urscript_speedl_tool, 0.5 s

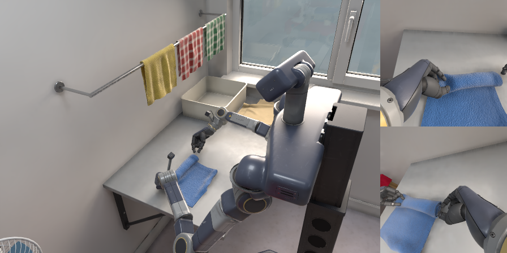R -32 1000 1256, -23 57 -79, -83 31 46, 2, tips 15 35 124, 16 61 126, 7 43 74, -9 40 66, -21 39 59. L -156 1014 1062, 43 73 54, 88 -21 -42, 6, tips 15 -32 125, 15 -62 125, 6 -43 74, -10 -40 66, -21 -39 60. Base. Camera 1808, -4 56 83, 100 7 0

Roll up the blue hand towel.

speedl(in_tool([0.003, -0.006, -0.025, 0.00, 0.00, 0.00]), a=5) # right
rq_move(241) # right
set_thumb([0.000, 0.000, 0.000]) # right
set_index([0.000, 0.000, 0.000]) # right
set_middle([0.000, 0.000, 0.000]) # right
set_ring([0.000, 0.000, 0.000]) # right
set_little([0.000, 0.000, 0.000]) # right
speedl(in_tool([0.005, 0.002, -0.008, 0.00, 0.00, 0.00]), a=5) # left
rq_move(236) # left
set_thumb([0.000, 0.000, -0.002]) # left
set_index([0.000, 0.000, 0.000]) # left
set_middle([0.000, 0.000, 0.000]) # left
set_ring([0.000, 0.000, 0.000]) # left
set_little([0.000, 0.000, 0.000]) # left
set_base([0.000, 0.000, 0.000])
